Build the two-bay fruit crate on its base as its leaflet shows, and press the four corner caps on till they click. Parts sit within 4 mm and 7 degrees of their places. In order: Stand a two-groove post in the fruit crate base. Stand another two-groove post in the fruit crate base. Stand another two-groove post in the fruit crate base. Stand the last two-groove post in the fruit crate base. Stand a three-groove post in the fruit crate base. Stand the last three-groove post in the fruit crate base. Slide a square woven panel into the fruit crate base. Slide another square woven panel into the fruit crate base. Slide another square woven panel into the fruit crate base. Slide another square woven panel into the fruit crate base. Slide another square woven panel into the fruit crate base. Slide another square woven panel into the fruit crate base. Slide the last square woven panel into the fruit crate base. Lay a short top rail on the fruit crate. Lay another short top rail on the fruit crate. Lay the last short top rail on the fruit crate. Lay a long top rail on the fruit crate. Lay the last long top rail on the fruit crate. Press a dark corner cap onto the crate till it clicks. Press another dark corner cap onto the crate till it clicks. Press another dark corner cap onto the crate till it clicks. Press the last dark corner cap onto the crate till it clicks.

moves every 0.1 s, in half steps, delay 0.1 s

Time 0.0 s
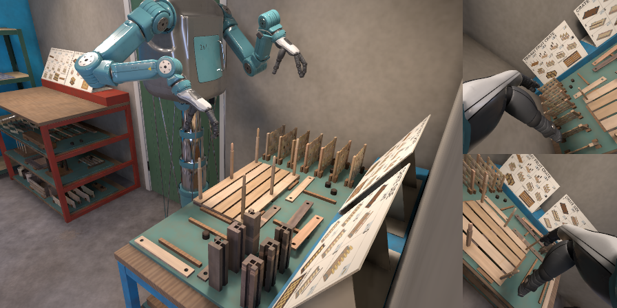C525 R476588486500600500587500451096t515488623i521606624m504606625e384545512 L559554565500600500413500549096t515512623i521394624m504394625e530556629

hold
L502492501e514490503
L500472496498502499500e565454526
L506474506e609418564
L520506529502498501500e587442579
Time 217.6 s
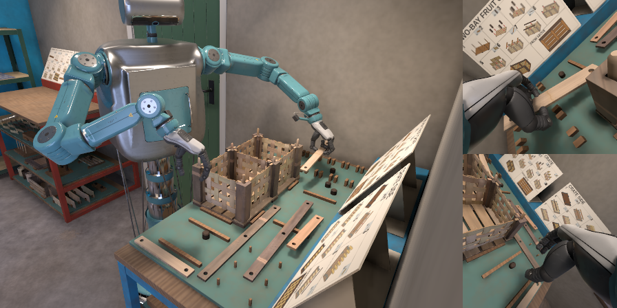C525 R473605442500600501595500470050t515514625i521579626m504579626e383583441 L597630540495600496427499568013t518474607i517435608m506456566e543558613

L500402500500518504500m500499498
L500422500499530506500
L499438497499538506500
L498444495499540506500
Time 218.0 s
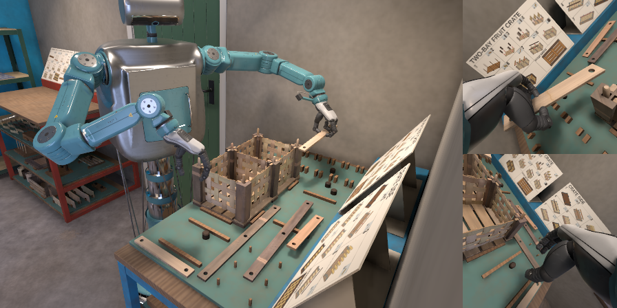C525 R473605442500600501595500470050t515514625i521579626m504579626e383583441 L597611540491600497439497579014t518474607i517435608m506455564e542551616

L497444494499540506500
L495444493499538506500
L486460488499538506500
L474482481499540506500
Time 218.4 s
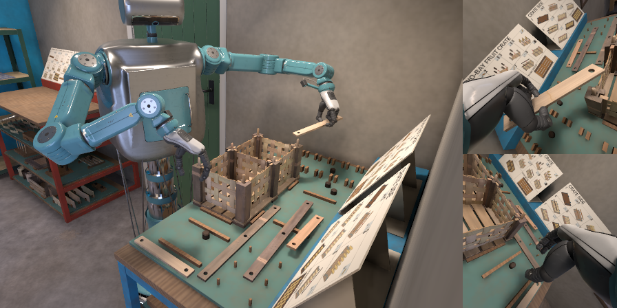C525 R473605442500600501595500470050t515514625i521579626m504579626e383583441 L596600538487599499463496593014t518474607i517435608m506455564e544553612

L459502482499540506500
L450508491500538504500
L445510500500538504500
L445506504499540506500
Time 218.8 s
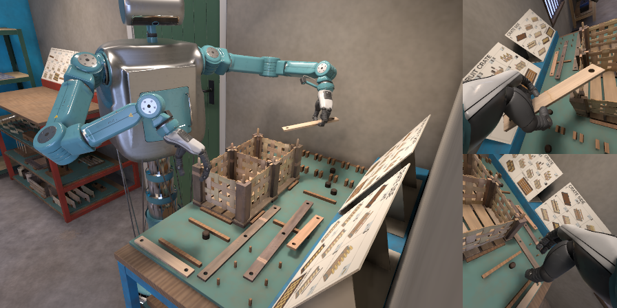C525 R473605442500600501595500470050t515514625i521579626m504579626e383583441 L587600536484599503491495599014t518474607i517435608m506455564e546555609

L446506507501540507500e499498502
L446506507501538507500e502492501
L445506509499538506500e498500504
L445506509499538506500e499504502
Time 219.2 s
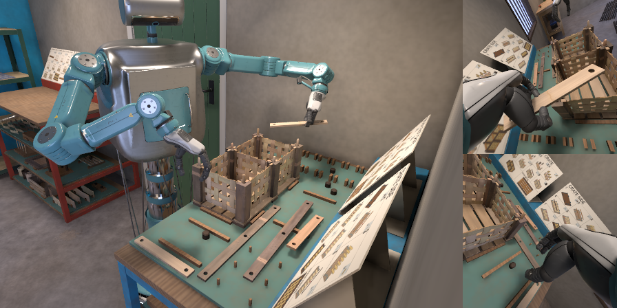C525 R473605442500600501595500470050t515514625i521579626m504579626e383583441 L576601537481598508519496598014t518474607i517435608m506455564e545555609

L445508509499540506500
L447510510499540506500
L447514510501538507500
L447522510501534507500
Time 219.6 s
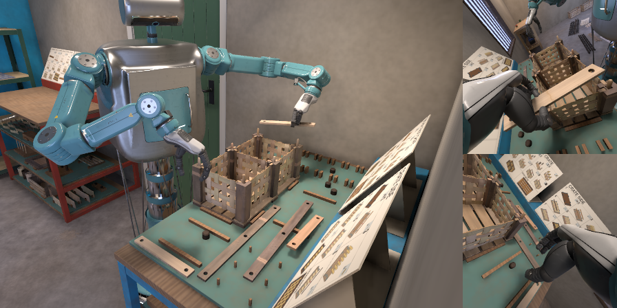C525 R473605442500600501595500470050t515514625i521579626m504579626e383583441 L564603540480597512546498589014t518474607i517435608m506455564e545555610

L455526507500528504500
L470528504501516503500
L486524501501506503500
L496512500499502502500
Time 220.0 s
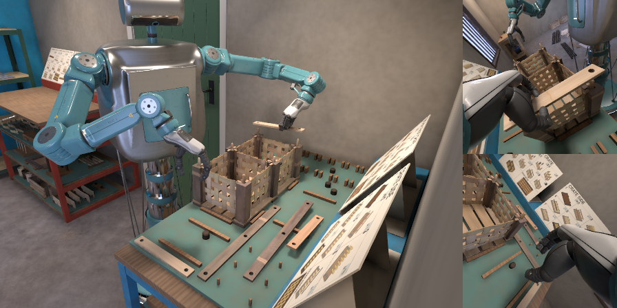C525 R473605442500600501595500470050t515514625i521579626m504579626e383583441 L557607541480597516560499580014t518474607i517435608m506455564e545557610

hold
hold
L500506500504502502500
L501514498507504504500
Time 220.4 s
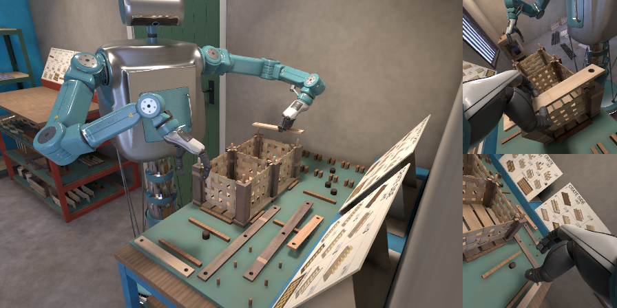C525 R473605442500600501595500470050t515514625i521579626m504579626e383583441 L556609541480597516560500580014t518474607i517435608m506455564e545557609

L502518496508504507500
L504516497508504507500t500488494m500500499
L503514499
L500514500
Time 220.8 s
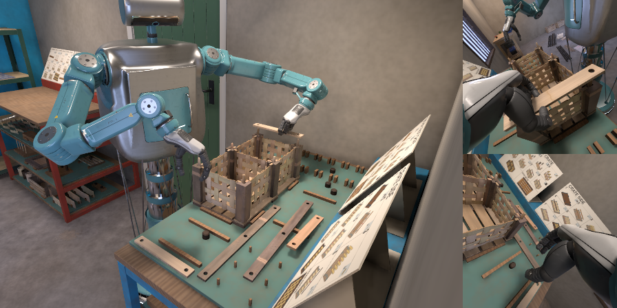C525 R473605442500600501595500470050t515514625i521579626m504579626e383583441 L556612541476595522563498578014t518474607i517435608m506455563e546561605

L499514502
L500512500
L501510498
L500510500
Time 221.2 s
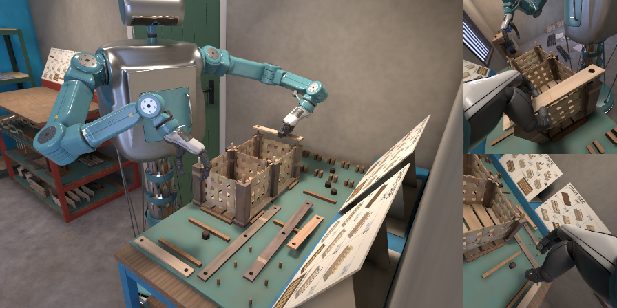C525 R473605442500600501595500470050t515514625i521579626m504579626e383583441 L556615541476595522563498578014t517474607i517435608m506455563e546562605

hold
hold
hold
L500510500
L500520500
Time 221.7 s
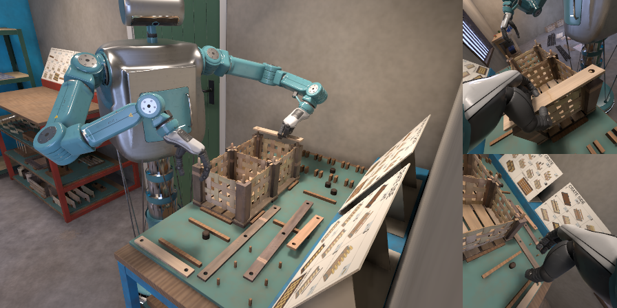C525 R473605442500600501595500470050t515514625i521579626m504579626e383583441 L556616541476595522563498578014t517474607i517435608m506455563e546563604

L500524500
L500522500
L500518500
L500512500
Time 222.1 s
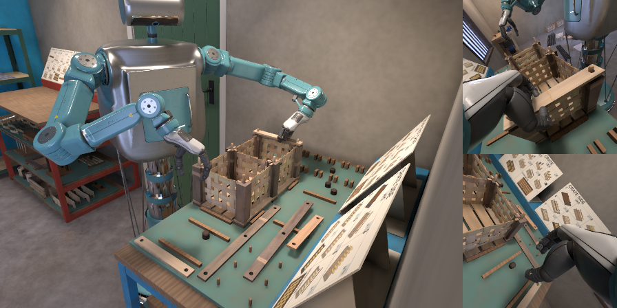C525 R473605442500600501595500470050t515514625i521579626m504579626e383583441 L556620541476595522563498578014t517474607i517435608m506455563e546564604

hold
L500502500
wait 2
Lt500494498i501507498
Lt500500501i500501500
Lt500501500i500499500
Lt500502500i500499500
Lt500502499i500499499
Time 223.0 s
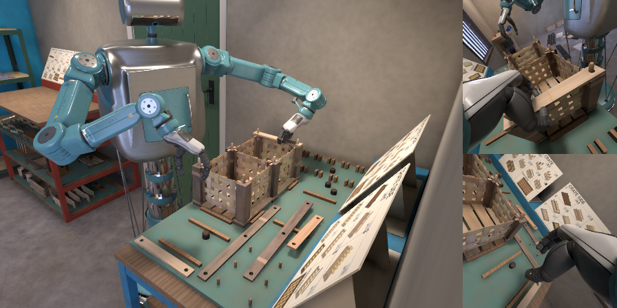C525 R473605442500600501595500470050t515514625i521579626m504579626e383583441 L556622541476595522563498578015t518474607i517433608m506455563e545565604

Lt499503500i499498500
Lt499506500i499494499m500501504
Lt499504500m500502507
Lt500500499i500497500m500502507
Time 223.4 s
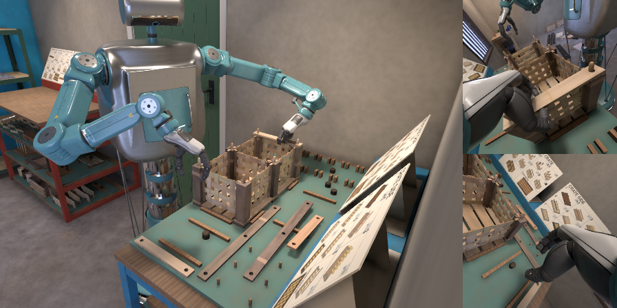C525 R473605442500600501595500470050t515514625i521579626m504579626e383583441 L556622541476595522563498578021t517478607i517430608m506456564e545565604

Lm500500506
L500490500t500501500i500498500m500499505
L501472498
L499450490496500495500
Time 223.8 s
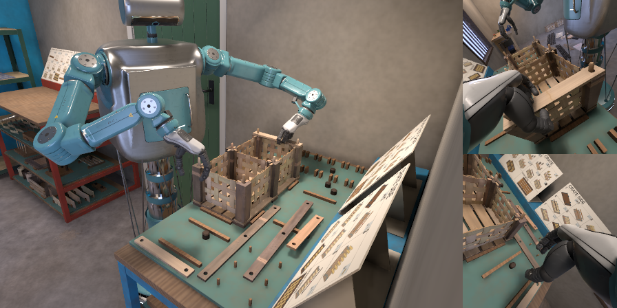C525 R473605442500600501595500470050t515514625i521579626m504579626e383583441 L556621541476595522563498578023t517479606i517427608m506457572e545565604

L492434477489500487500
L485424465481500481500
L483422456478500477500
L485428457480500478500
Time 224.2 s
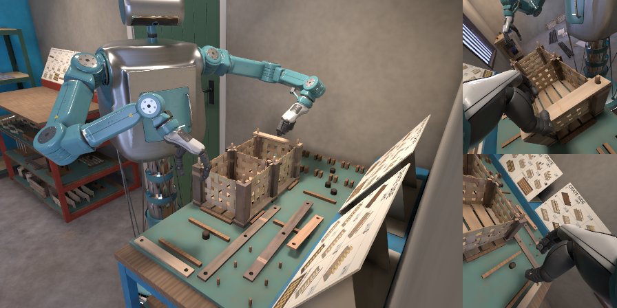C525 R473605442500600501595500470050t515514625i521579626m504579626e383583441 L555611538482597517563498578025t517481607i517425607m506457574e546560607

L487440461483500481500
L489452469485500485500
L491464475491500491500
L494478485496500495500
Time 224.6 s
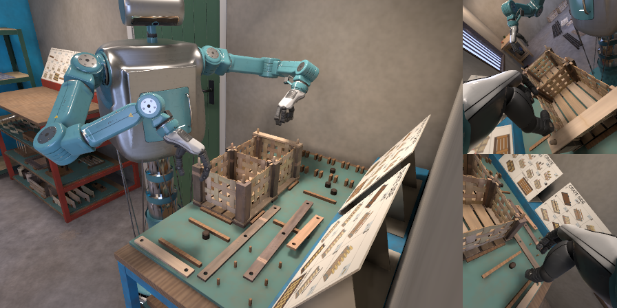C525 R473605442500600501595500470050t515514625i521579626m504579626e383583441 L553597529497600504563499578025t517481607i517425607m506457574e545556609

L498490492
hold
hold
hold
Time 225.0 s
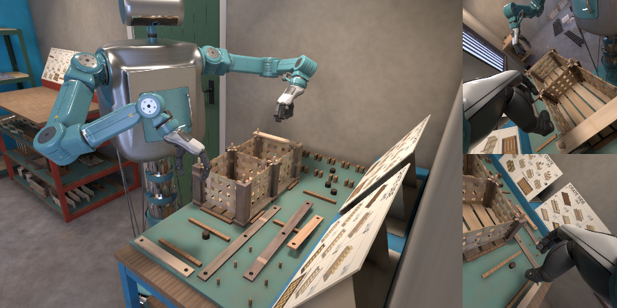C525 R473605442500600501595500470050t515514625i521579626m504579626e383583441 L552593526501600500563499578025t517481607i517425607m506457574e546556608

Ri500502500m500500499
Rt500494501i499508501m500490495
Rt500485501i497517501m500474480
Rt500478499i495522499m501468462
Rt500481497i495517497m502478458
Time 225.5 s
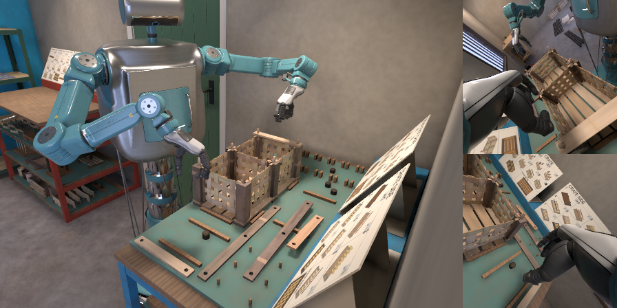C525 R473605442500600501595500470057t515503626i519593627m504559612e383583441 L552593526500600500563499578025t517481607i517425607m506457574e546556608

Ri497509497
hold
Rm500499496
hold
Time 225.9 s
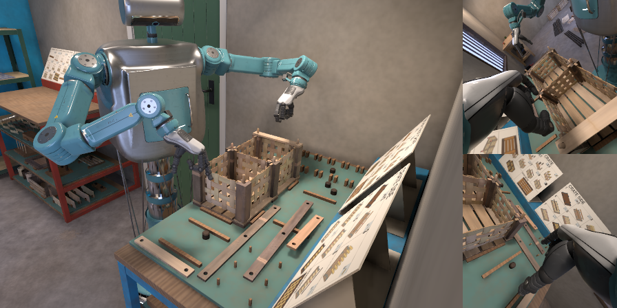C525 R473605442500600501595500470069t515489623i515603625m506544577e383583441 L552593526500600500563499578025t517481607i517425607m506457574e546556608

Rt500503501i500499500
R491498495500498500500t500512501i500494500m500500499
R480498491500494500500t500515500i500490500
R469510485500484500500t500514495i500492498
R464528483500472500500t500512489i500491491
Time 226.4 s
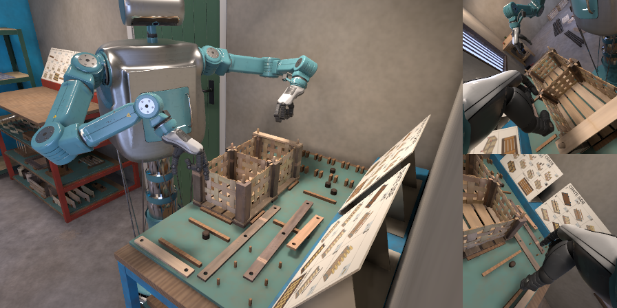C525 R472605441500600500596500472054t515499624i515594626m506543574e381582440 L552593526500600500563499578025t517481607i517425607m506457574e546556608

R460542481500464500500t501512484i501488483
R462546482500462500500t501510488i501489485
R463546484500464500500i500497493
R466546484500464500500i500497497
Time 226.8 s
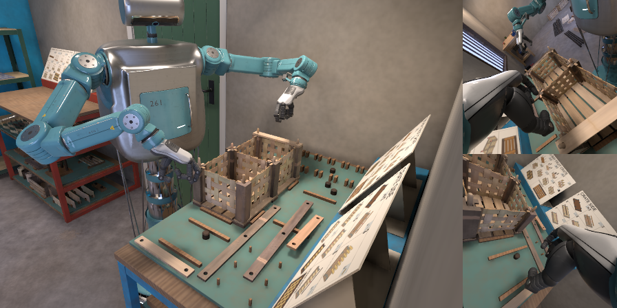C525 R464612438500600500600500495030t516515609i516578610m506543574e371582441 L552593526500600500563499578025t517481607i517425607m506457574e546556608

R466546484500462500500t500503499i500501500
R467546485500462500500t500505499i500498500m500500498
R467546485500464500500t500500499i500499499m500501500
R467546485500464500500t500501499i501496498m500500499
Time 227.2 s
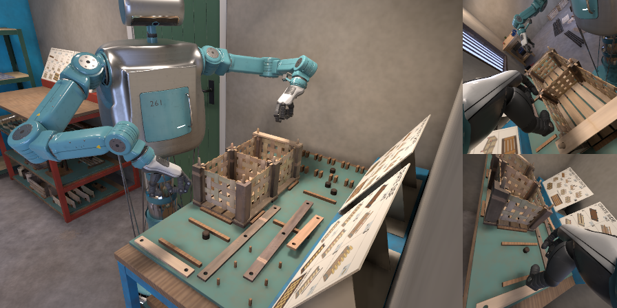C525 R457621434500600500598500521025t516520607i516577609m506543574e365582442 L552593526500600500563499578025t517481607i517425607m506457574e546556608

R466546484500462500500t500498500i500499499m500500501
R466546484500462500500
R467546485500462500500
R468548487500462500500
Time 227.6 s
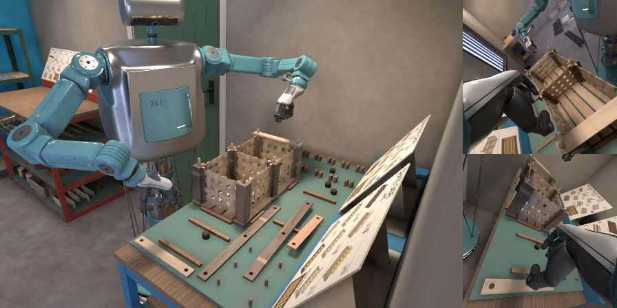C525 R450631431500600500589500546025t516519606i516575607m506544574e364583443 L552593526500600500563499578025t517481607i517425607m506457574e546556608

R468550487500462500500
R471550486499462502500
R473550487499466502500
R476550489500468500500
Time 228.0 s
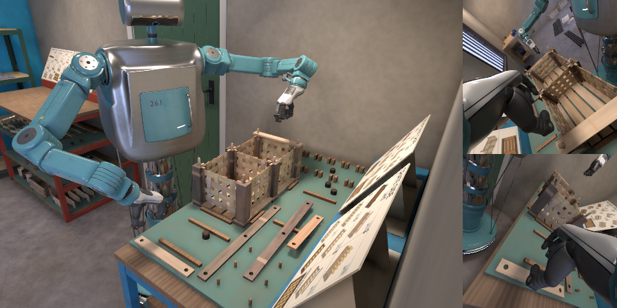C525 R443641428500600501573499568025t516519606i516575607m506544574e367586444 L552593526500600500563499578025t517481607i517425607m506457574e546556608

R482546490500478500500
R489538494497488501500
R495524497497494501500
hold
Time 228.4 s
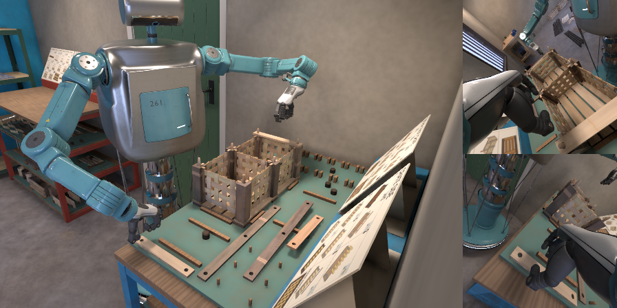C525 R439651427500600501561499579025t516519606i516575607m506544574e372588444 L552593526500600501563499578025t517481607i517425607m506457574e546556608

hold
hold
R502510501500502500500
R503522499
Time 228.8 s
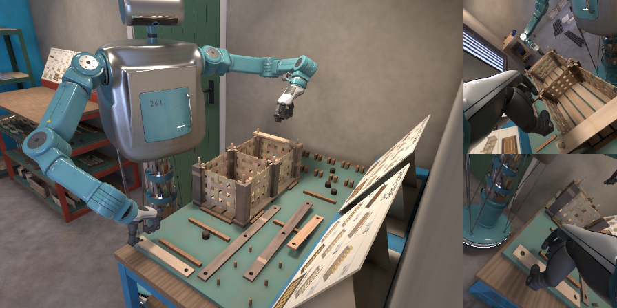C525 R439652427500600500560500580025t516519606i516575607m506544574e372588445 L552593526500600500563499578025t517481607i517425607m506457574e546556608

R503532499500502500500
R502534501498502499500t500501500
R501532503t500502500i500498500m500500499
R500524500t500501500i500499500m500500501
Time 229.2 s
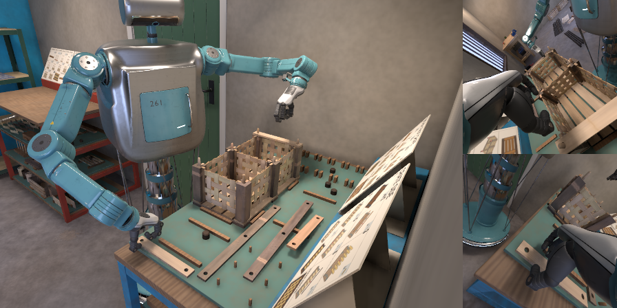C525 R440657427500600500561500579025t516519606i516575607m506544574e374590446 L552593526500600501563499578025t517481607i517425607m506457574e546556608

R501516498t500502500i500498500m500500499
R500510500t501500500i500500501m500500501
hold
Rt500499500i500501500
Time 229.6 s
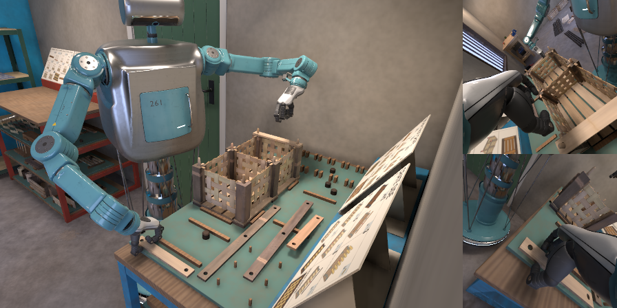C525 R440661427501600500561500579023t516521606i517573607m506544574e375591447 L552593526500600500563499578025t517481607i517425607m506457574e546556608

Rt500501500i500498500
Rt500504500i500495500
Ri500496501
Rt500504500i500496501
Rt500503500i500495500
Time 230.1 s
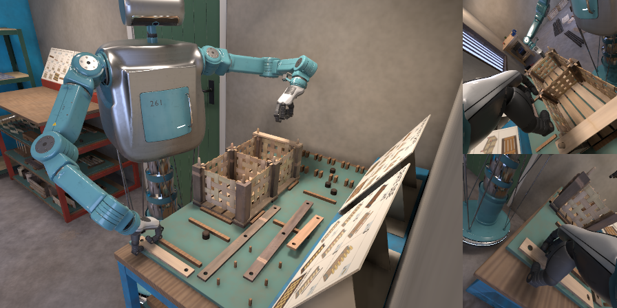C525 R440661427501600500561500579019t517523606i517570607m506544575e375591447 L552593526500600500563499578025t517481607i517425607m506457574e546556608

hold
Rt500502500i500498500
Rt500501499i500498499m500500499
Rt500506497i501492497m500500497
Rt501511496i502487495
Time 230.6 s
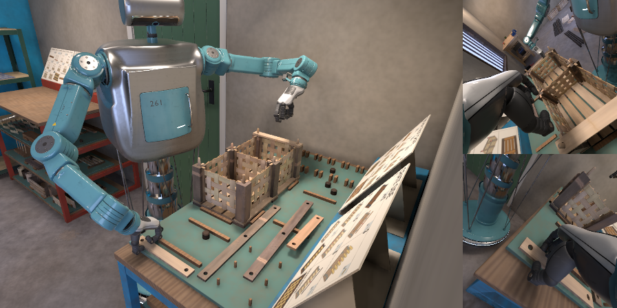C525 R440661427501600500561500579015t517525606i517568607m506544575e375591447 L552593526500600500563499578025t517481607i517425607m506457574e546556608

Rt501512496i502487495m500500497
R500496500t502514495i503486494m500500497
R500490500m500500497
R501480498m500500497
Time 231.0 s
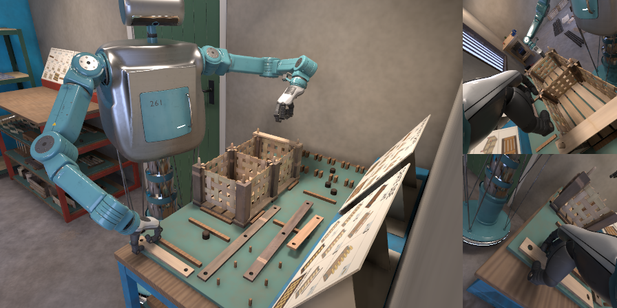C525 R440661427500600499561500579014t517526606i518567607m506544570e375591447 L552593526500600500563499578025t517481607i517425607m506457574e546556608

R501472498m500500497
R500466500
R500464500i501486494m500500497
R500466500
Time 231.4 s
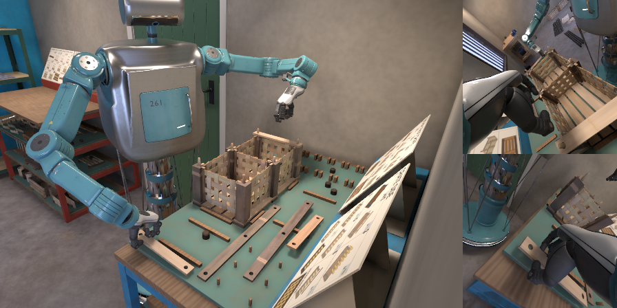C525 R440656427500600499561500579014t518526606i519567608m506544567e373590446 L552593526500600500563499578025t517481607i517425607m506457574e546556608

R500472500m500500497
R500484500
R500494500e498492495
Rm500501499
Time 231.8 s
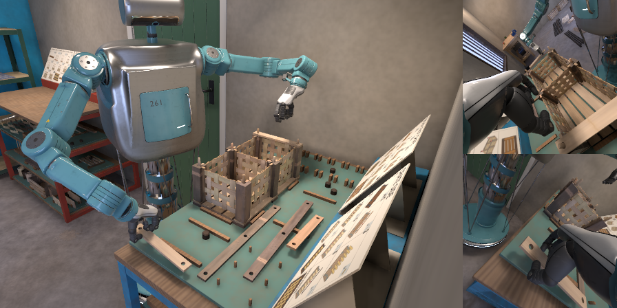C525 R440650427500600499561500579014t518526606i517566608m506544563e371588445 L552593526500600500563499578025t517481607i517425607m506457574e546556608

hold
hold
R500478500
R504456502
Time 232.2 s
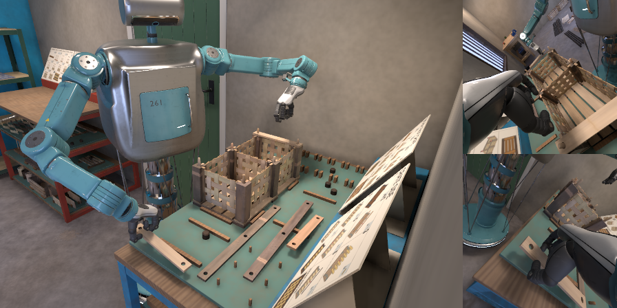C525 R440650427500600500561500579014t518526606i517566608m506545563e371587444 L552593526500600501563499578025t517481607i517425607m506457574e546556608

R511434513
R520424529
R536422551499498497500
R549430568
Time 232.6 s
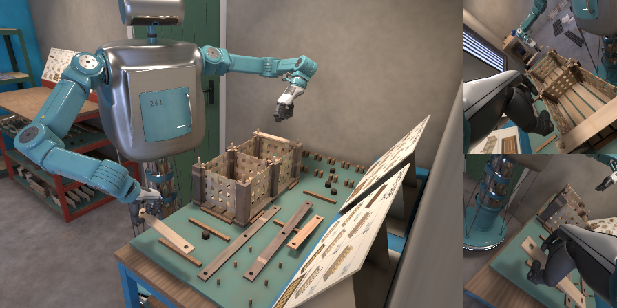C525 R443636431501600499561500579014t518526607i517566608m506545563e369584443 L552593526500600501563499578025t517481607i517425607m506457574e546556608

R557438579499498497500
R561444581497498496500
R562446582497496496500
R561446584500496496500e549496495
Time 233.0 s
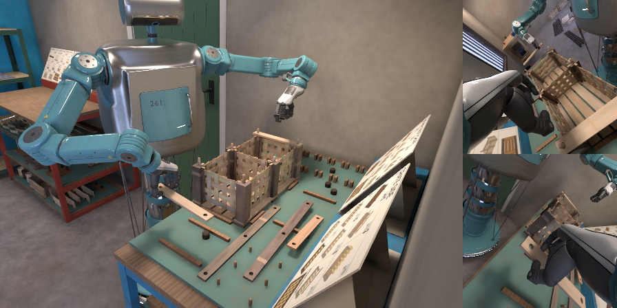C525 R453625444502600497560501580014t518526607i517566608m506545563e372583442 L552593526500600501563499578025t517481607i517425607m506457574e546556608

R561444584500498496500
R560446583497498496500
R558450582497498496500
R555454578497498496500
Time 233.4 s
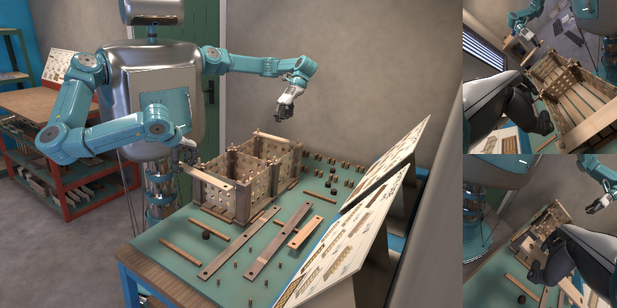C525 R468612464505600495558501581014t518526607i517567608m506545563e384583441 L552593526500600501563499578025t517481607i517425607m506457574e546556608

R551464569
R543478560499498497500
R532498542
R520512527
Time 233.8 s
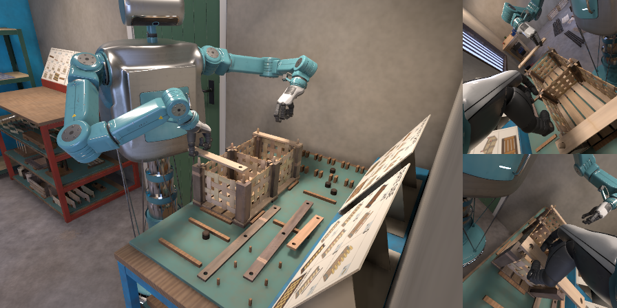C525 R477606476506600494558501582014t518526607i517567608m506545563e398582442 L552593526500600501563499578025t517481607i517425607m506457574e546556608

R509514512t499514494i503485492
R503506504501500498500
hold
hold
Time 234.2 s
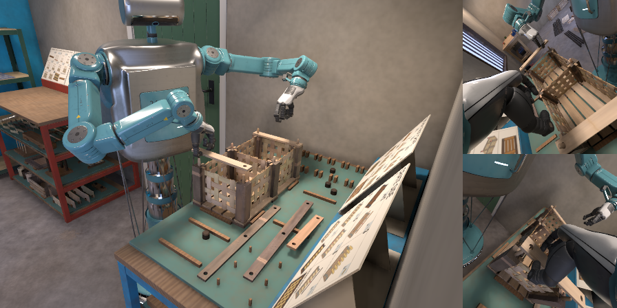C525 R480608480507600495557500582014t517526607i517567608m506545563e400583444 L552593526500600500563499578025t517481607i517425607m506457574e546556608

R500506500500502500500
R500514500499504497500
R500520500499504497500
R500520500499504497500
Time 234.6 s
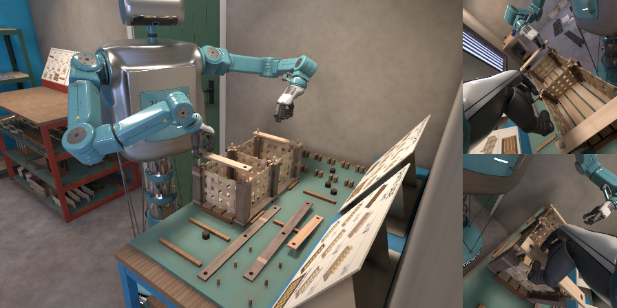C525 R480610480508600494559500581014t517526607i517567608m506545563e400584444 L552593526500600500563499578025t517481607i517425607m506457574e546556608

R500516500
R500514500
R500512500
R500512500
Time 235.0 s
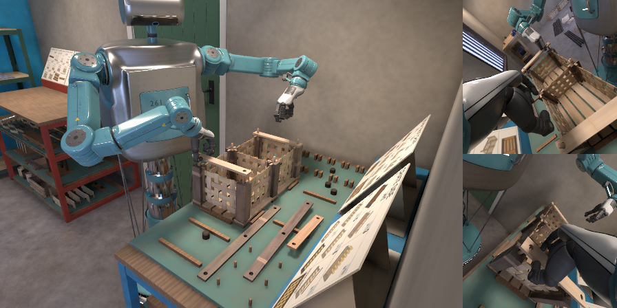C525 R480613480509599494560500580014t517526607i517567608m506545563e398586445 L552593526500600500563499578025t517481607i517425607m506457574e546556608

R500510500
R500510500
hold
hold
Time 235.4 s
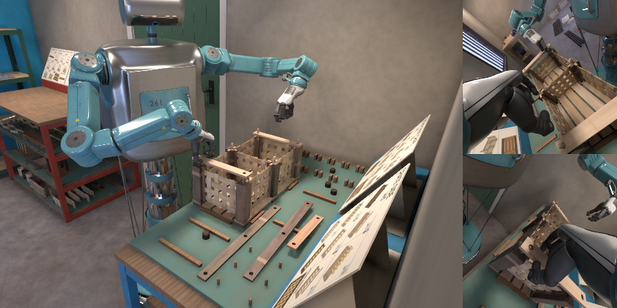C525 R480615480509599494560500580014t517526607i517567608m506545563e398587445 L552593526500600500563499578025t517481607i517425607m506457574e546556608

hold
R500510500
R500520500
R500524500
R500522500
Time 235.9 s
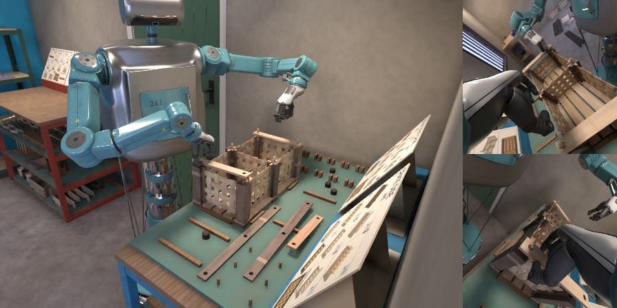C525 R480617480509599494560500580014t517526607i517567608m506545563e397588446 L552593526500600500563499578025t517481607i517425607m506457574e546556608

R500518500
R500512500
hold
hold
